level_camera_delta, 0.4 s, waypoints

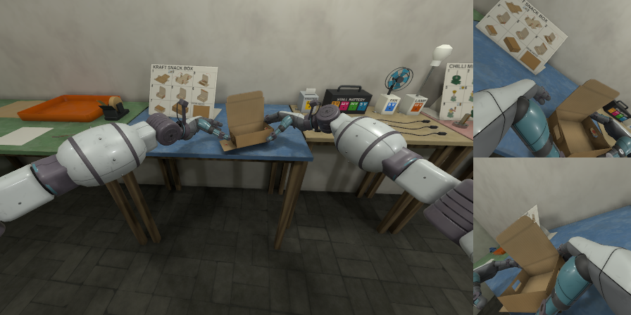R 123 379 719, -86 48 -18, -21 -1 98, 115, tips 21 -6 154, 30 136 150, 5 123 155. L -58 361 683, 89 41 19, 28 -17 -95, 119, tips 21 18 149, 30 -134 151, 6 -135 152. Base. Head -2 36. Camera 1238, 0 59 81, 100 0 0

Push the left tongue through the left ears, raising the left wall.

R501501501500500500484t500520503i499484505m501489500 L498500500500500499500t500500500i500501500m500500500 B501500500 E498500
